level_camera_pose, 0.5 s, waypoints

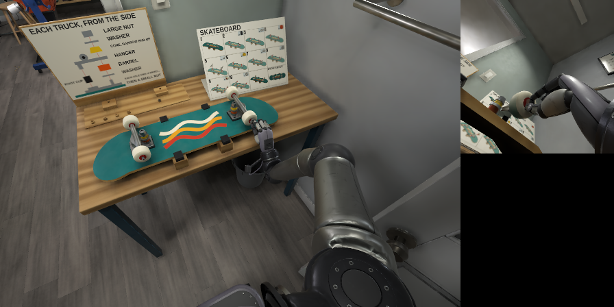R 84 530 556, -39 -1 92, 5 -100 2, 4, tips 13 27 105, 13 49 106, 6 37 62, -8 33 55. Base. Head -25 52. Camera 635, 0 79 62, 100 0 0
R521633389461499592505400502004t500500500i500500500m500500500r500500500 B500500500 E500500

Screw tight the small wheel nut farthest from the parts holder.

R521633389462500592577445532000t501514495i502488495m500500495r500500496
